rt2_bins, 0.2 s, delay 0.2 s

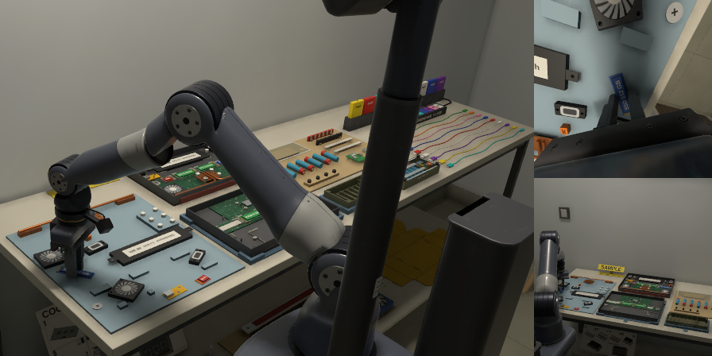R 590 220 18, 0 0 -100, -56 83 0, 21. Base. Camera -409 768 809, 59 -67 -44, -71 -70 10

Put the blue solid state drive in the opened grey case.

0 128 128 132 128 128 128 230 128 128 128
